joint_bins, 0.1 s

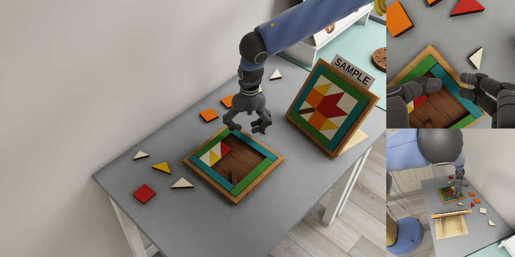R joints 110 36 -128 105 -61 9 -70, 755 -237 55, 0 0 -100, -69 -73 0, 31, tips 0 -28 159, 15 26 160, -15 26 160. Torso joints 715. Base. Camera 203 461 1045, 52 -43 -74, -68 -73 -6

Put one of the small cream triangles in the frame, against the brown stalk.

124 135 132 127 124 125 121 52 128 128 128 128 128 128 128 128 128 128 128 128 128
